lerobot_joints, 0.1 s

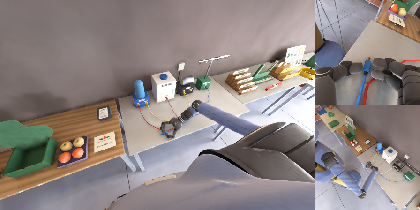R joints -1 53 -20 104 -67 10 84, 497 -262 22, -1 79 -61, 95 20 25, 19, tips 0 -21 157, 15 21 159, -15 20 159. Torso joints 878. Base. Head -24 49. Camera 124 -39 890, 60 -26 -76, -41 -91 0
{"j1.pos": -0.6, "j2.pos": 52.8, "j3.pos": -20.2, "j4.pos": 104.4, "j5.pos": -67.0, "j6.pos": 9.7, "j7.pos": 84.2, "grip.pos": 13, "thumb_x.pos": 0.0, "thumb_y.pos": -21.5, "thumb_z.pos": 156.7, "index_x.pos": 15.2, "index_y.pos": 20.7, "index_z.pos": 158.6, "middle_x.pos": -15.2, "middle_y.pos": 20.1, "middle_z.pos": 158.7, "t1.pos": 877.7, "forward.pos": 0.0, "left.pos": 0.0, "turn_left.pos": 0.0, "pan.pos": -23.9, "tilt.pos": 49.0}

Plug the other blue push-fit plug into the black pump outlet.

{"j1.pos": -0.5, "j2.pos": 52.4, "j3.pos": -20.5, "j4.pos": 103.9, "j5.pos": -66.8, "j6.pos": 9.3, "j7.pos": 83.7, "grip.pos": 11, "thumb_x.pos": 0.0, "thumb_y.pos": -19.5, "thumb_z.pos": 156.7, "index_x.pos": 15.2, "index_y.pos": 17.7, "index_z.pos": 158.6, "middle_x.pos": -15.2, "middle_y.pos": 18.1, "middle_z.pos": 158.7, "t1.pos": 877.7, "forward.pos": 0.0, "left.pos": 0.0, "turn_left.pos": 0.0, "pan.pos": -23.9, "tilt.pos": 49.0}
